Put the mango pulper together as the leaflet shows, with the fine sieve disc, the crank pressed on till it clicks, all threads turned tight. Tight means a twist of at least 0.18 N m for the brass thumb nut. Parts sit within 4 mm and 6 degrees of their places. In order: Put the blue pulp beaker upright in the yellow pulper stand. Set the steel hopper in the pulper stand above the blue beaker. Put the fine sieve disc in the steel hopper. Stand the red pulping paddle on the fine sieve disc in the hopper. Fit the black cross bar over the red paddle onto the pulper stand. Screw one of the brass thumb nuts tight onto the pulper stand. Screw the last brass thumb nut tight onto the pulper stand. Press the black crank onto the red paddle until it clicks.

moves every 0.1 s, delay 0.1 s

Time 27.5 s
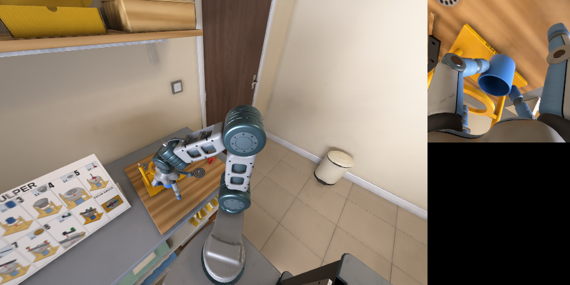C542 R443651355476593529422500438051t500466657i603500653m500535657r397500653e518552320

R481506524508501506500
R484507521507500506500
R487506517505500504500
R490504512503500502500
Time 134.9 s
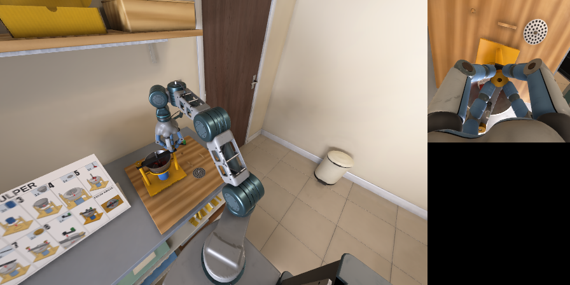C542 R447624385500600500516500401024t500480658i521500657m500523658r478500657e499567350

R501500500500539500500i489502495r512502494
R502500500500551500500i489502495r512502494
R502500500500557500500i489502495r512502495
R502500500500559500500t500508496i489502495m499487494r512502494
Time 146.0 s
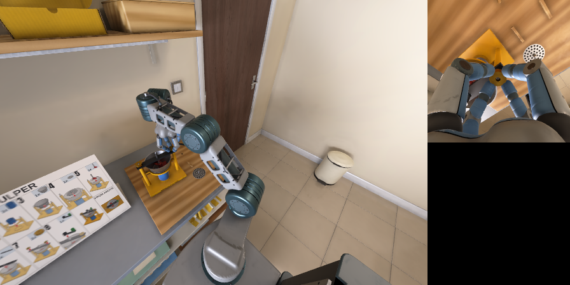C542 R447625384500600500571500429023t500478657i521500657m500520657r478500657e491569339

R500499499500495500500t500497500i503500500m500503500r497500500
R500498499500485500500t500495500i505500500m500505500r495500500
R500496500500474500500t500487500i514500500m500515500r487500500
R500496500500459500500t500490500i512500500m500513500r489500500
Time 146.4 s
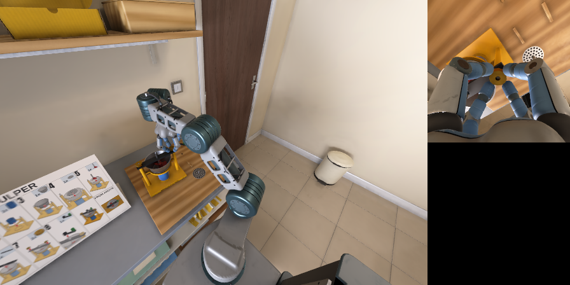C542 R447625384500600500581500441032t500473658i525500657m500524658r474500657e492568338

R500497500500447500500
R501498500500443500500t500499500
R500499501500442501500
R500500501500442501500
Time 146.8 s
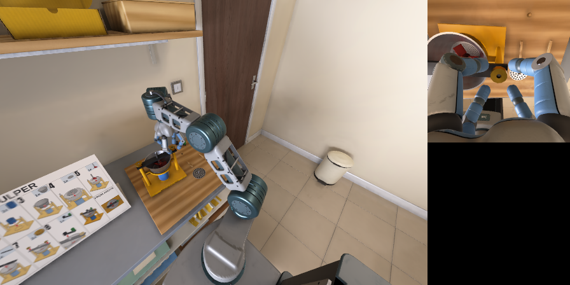C542 R447624384501600500600499504052t500464658i535500657m500535658r465500657e495567337

R500500500500442500500
R500499500500442500500
R499499501499442500500
R500499501499442501500e508506506
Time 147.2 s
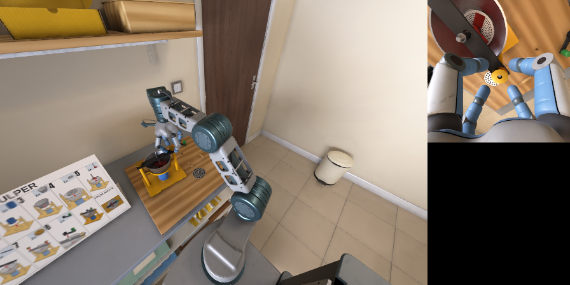C542 R447624384501600500561499579052t500464658i536500657m500536658r464500657e500566337

R500499501500442501500
R501498501500442500500
R500498500500442500500
R499502500500442500500
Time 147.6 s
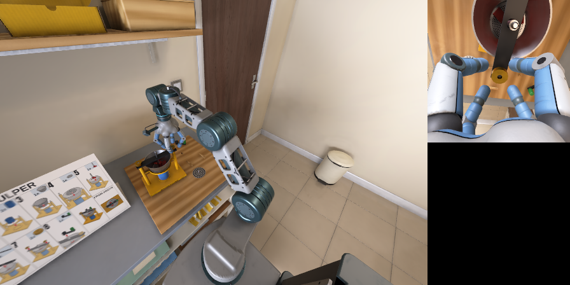C542 R447622384500600500478500598052t500464658i536500657m500536658r464500657e503567339

R499501499500442500500
R500500500499442500500
R500500500499442500500
R499501500500442500500
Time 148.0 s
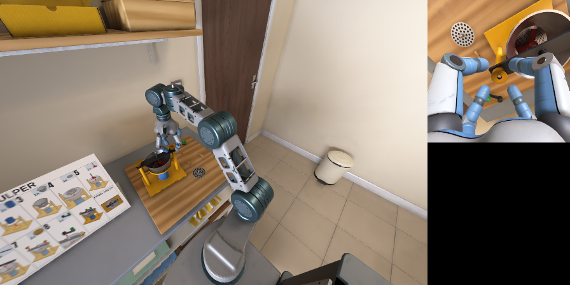C542 R447622384500600500411500546052t500464658i536500657m500536658r464500657e503566342

R500501499500442500500
R501500499500442500500
R500501500500442500500
R500501500500442499500
